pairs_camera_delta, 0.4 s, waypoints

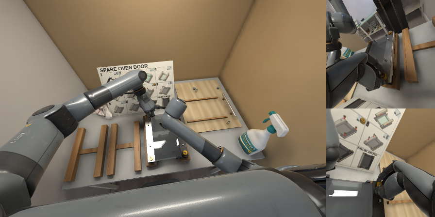R 72 20 729, 0 57 82, 32 -78 54, 12, tips 18 32 123, 25 61 124, 6 61 124, -14 43 56. L -89 36 718, 1 57 82, -67 -61 43, 8, tips 13 -35 123, 25 -64 125, 6 -55 123, -14 -42 56. Base. Camera 658, 0 -57 -82

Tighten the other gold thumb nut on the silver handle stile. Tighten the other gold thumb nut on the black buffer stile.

R: position x=+0 y=+0 z=+0 rotation rx=+0.0 ry=+2.9 rz=+4.2 grip=-12 thumb thumb_x=+5 thumb_y=+23 thumb_z=-9 index index_x=-1 index_y=-12 index_z=-4 middle middle_x=+0 middle_y=-11 middle_z=-5 ring ring_x=+0 ring_y=+0 ring_z=+0 | L: position x=-1 y=+1 z=+0 rotation rx=+0.1 ry=-0.1 rz=+0.0 grip=-7 thumb thumb_x=+9 thumb_y=-22 thumb_z=-8 index index_x=-1 index_y=+18 index_z=-7 middle middle_x=+0 middle_y=+4 middle_z=-2 ring ring_x=+0 ring_y=+0 ring_z=+0 | base forward=+0 left=+0 turn_left=+0.0
